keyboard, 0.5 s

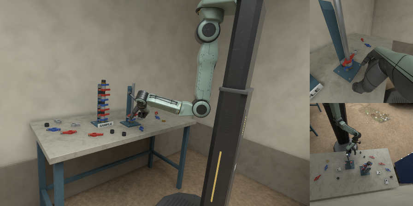R -105 373 1191, -45 83 32, 57 0 82, 48, tips 20 11 149, 20 103 150, 8 53 89, -13 48 80. Base. Camera 1205, 2 21 98, 100 -9 0

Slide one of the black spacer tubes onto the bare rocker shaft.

> a16 f9 s96 k1 q20 l2 x18 thumb 0 5 0 index 0 -7 0
